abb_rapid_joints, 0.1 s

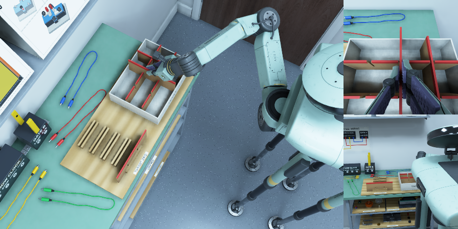R joints 64 105 -72 127 -103 82 71, 734 8 124, 62 -4 -78, -7 -100 0, 3. Torso joints 599. Base. Camera 414 674 1489, 11 -36 -93, -91 -41 5
MoveAbsJ [64.0,105.1,-71.8,126.6,-103.1,81.7,71.0], vmax, fine, tool0;
g_MoveTo 3.2;
Set_torso [598.9];
Set_base [0.0,0.0,0.0];

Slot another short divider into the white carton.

MoveAbsJ [64.0,104.8,-72.6,127.0,-103.8,81.4,71.4], vmax, fine, tool0;
g_MoveTo 0.0;
Set_base [-0.1,0.2,0.0];
